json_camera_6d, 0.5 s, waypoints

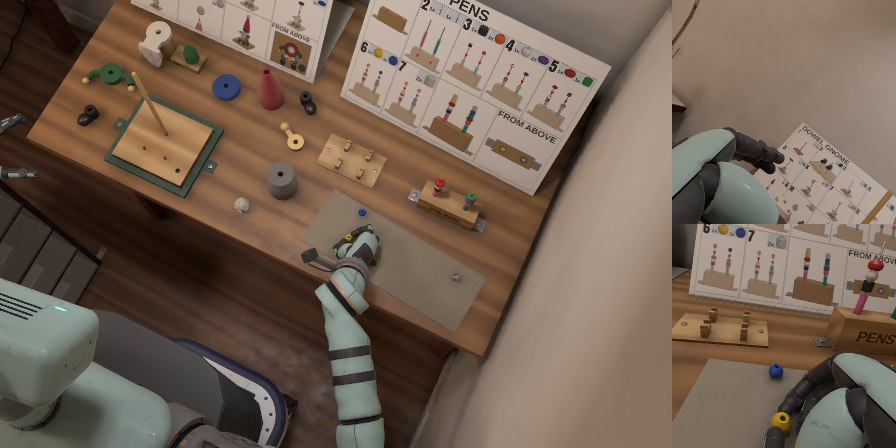R 24 25 1421, -33 -18 93, 80 -57 17, 5, tips 15 26 91, 15 49 92, 5 36 62. L -512 -128 1254, 94 -32 10, 34 92 -19, 81, tips 13 10 103, 18 -89 104, 3 -89 105. Base. Camera 1368, -1 -29 -96
{"right": {"position": [0.024, 0.025, 1.421], "rotation": [-0.498, -0.800, -0.334, 0.804, -0.571, 0.169], "gripper": 0.005, "thumb": [0.015, 0.026, 0.091], "index": [0.015, 0.049, 0.092], "middle": [0.005, 0.036, 0.062]}, "left": {"position": [-0.512, -0.128, 1.254], "rotation": [0.034, -0.217, -0.976, 0.339, 0.921, -0.193], "gripper": 0.081, "thumb": [0.013, 0.010, 0.103], "index": [0.018, -0.089, 0.104], "middle": [0.003, -0.089, 0.105]}, "base": [0.000, 0.000, 0.000]}

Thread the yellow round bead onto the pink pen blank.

{"right": {"position": [0.033, 0.014, 1.396], "rotation": [-0.456, -0.827, -0.329, 0.838, -0.523, 0.153], "gripper": 0.002, "thumb": [0.015, 0.027, 0.089], "index": [0.016, 0.048, 0.090], "middle": [0.005, 0.036, 0.058]}, "left": {"position": [-0.512, -0.128, 1.254], "rotation": [0.034, -0.217, -0.976, 0.339, 0.921, -0.193], "gripper": 0.081, "thumb": [0.013, 0.010, 0.103], "index": [0.018, -0.089, 0.104], "middle": [0.003, -0.089, 0.105]}, "base": [0.000, 0.000, 0.000]}
